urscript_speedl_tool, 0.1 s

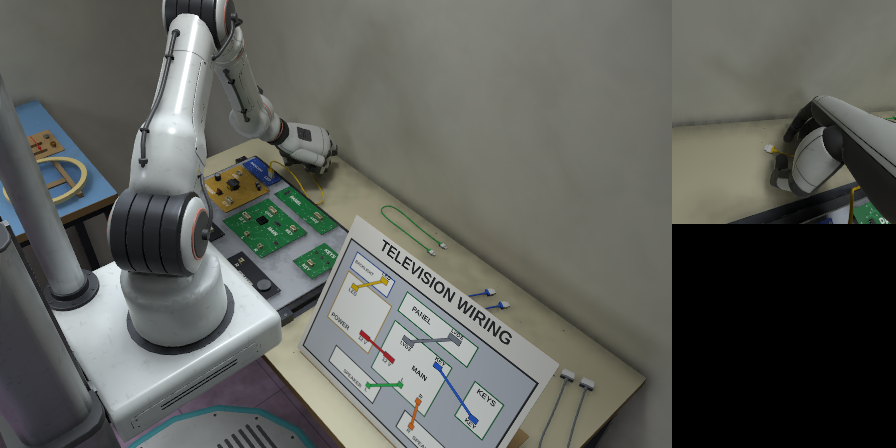R -72 954 1297, -5 93 38, 99 0 13, 13, tips 24 42 154, 24 92 157, 9 61 105, -14 57 94, -30 55 82. Base. Camera 967, 0 67 74, 100 0 0

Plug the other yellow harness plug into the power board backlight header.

speedl(in_tool([0.002, 0.007, 0.001, 0.05, 0.44, -0.16]), a=5)
rq_move(232)
set_thumb([0.000, 0.000, 0.000])
set_index([0.000, 0.000, 0.000])
set_middle([0.000, 0.000, 0.000])
set_ring([0.000, 0.000, 0.000])
set_little([0.000, 0.000, 0.000])
set_base([0.000, 0.000, 0.00])
